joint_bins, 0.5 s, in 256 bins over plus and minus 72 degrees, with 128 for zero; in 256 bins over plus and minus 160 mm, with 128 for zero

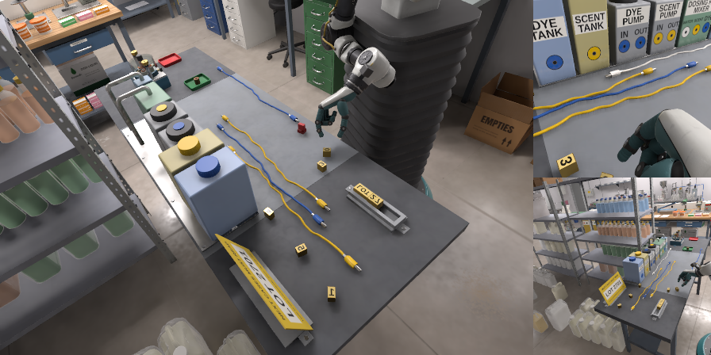R joints -32 3 125 -46 -86 131, 226 -383 73, 51 -27 -82, -46 -89 0, 24, tips 15 19 124, 16 74 125, 6 43 74, -10 41 66, -22 39 59. Torso joints 443. Base. Camera 877 -686 685, -67 9 -74, 27 95 -14

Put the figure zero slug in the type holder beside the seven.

128 128 126 127 129 130 66 128 128 128 128 128 128 128 128 128 128 128 128 128 128 128 128 128 128 128
